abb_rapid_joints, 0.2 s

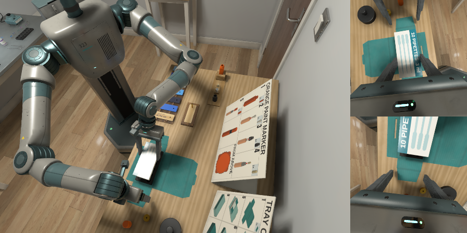R joints 71 38 -66 76 -105 97 -84, 705 -309 42, -2 4 -100, 88 48 0, 108. L joints 73 8 -77 92 -115 78 19, 622 -154 77, 19 -37 -91, -88 -48 1, 78. Torso joints 641. Base. Camera 975 -212 867, -44 30 -84, 69 72 -10
T_ROB_R: MoveAbsJ [70.8,38.0,-66.1,76.2,-104.9,96.9,-84.2], vmax, fine, tool0;
T_ROB_R: g_MoveTo 107.7;
T_ROB_L: MoveAbsJ [73.2,7.7,-76.6,92.0,-114.5,77.8,19.3], vmax, fine, tool0;
T_ROB_L: g_MoveTo 77.7;
Set_torso [640.5];
Set_base [0.0,0.0,0.0];

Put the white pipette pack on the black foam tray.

T_ROB_R: MoveAbsJ [71.5,38.1,-67.6,76.4,-107.9,96.7,-84.2], vmax, fine, tool0;
T_ROB_L: MoveAbsJ [72.8,6.4,-77.0,90.0,-115.6,76.7,18.9], vmax, fine, tool0;
T_ROB_L: g_MoveTo 74.0;
Set_base [0.0,-0.1,0.0];
